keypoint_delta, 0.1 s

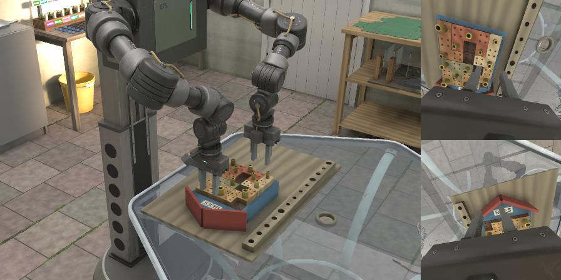R 3 868 1319, 0 100 1, -81 0 59, 36. L 172 860 1484, 0 100 -1, 81 -1 -59, 41. Base. Camera 1772, 0 47 88, 100 -1 0

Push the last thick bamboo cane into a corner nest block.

R500500500500500500500500500 L543500561499501502499500502 B500500500
